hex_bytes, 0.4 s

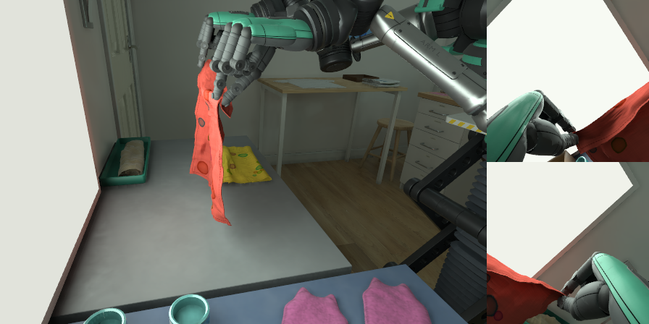R -81 53 660, -51 86 4, -85 -49 -19, 0, tips 15 38 125, 17 51 126, 7 45 62, -10 43 56, -22 42 51. L -28 75 426, -48 87 -11, 85 50 19, 0, tips 15 -39 126, 17 -52 126, 6 -44 67, -10 -42 59, -21 -40 53. Base. Camera 1089, 1 39 92, 100 -2 0

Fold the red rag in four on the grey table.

83C6B376383A8047F9FFF8008008008008008008008008008008008008008008007A59557817B47F4806FFC800800800800800800800800800800800800800800800800800800
